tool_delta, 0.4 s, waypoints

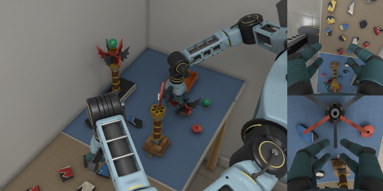R 132 995 1008, 1 100 0, 77 -1 -64, 20, tips 19 -18 131, 19 18 131, -19 18 131, -19 -18 131. L -86 736 505, 0 100 0, -93 0 36, 56, tips 18 36 131, 19 -36 131, -19 -36 131, -19 36 131. Base. Camera 1107, 0 68 73, 100 0 0

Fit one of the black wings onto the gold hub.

R501501537501499500499i500500500m500500500r500500500 L500500500500500500501t500501500i500499500m500501500r500499500 B500500500
